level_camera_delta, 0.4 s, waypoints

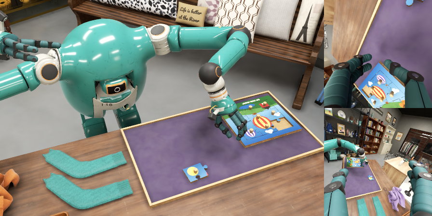R -323 433 753, 98 12 -13, -8 -36 -93, 126, tips 0 -75 146, 12 74 147, -12 74 147. L 236 784 771, 39 87 -31, -67 50 55, 26, tips 0 22 145, 12 -21 147, -12 -21 147. Base. Camera 873, -1 65 76, 100 2 0

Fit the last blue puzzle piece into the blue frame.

R500501500500500500500 L366517403531528532501t500500500i500499500m500500500 B500500500
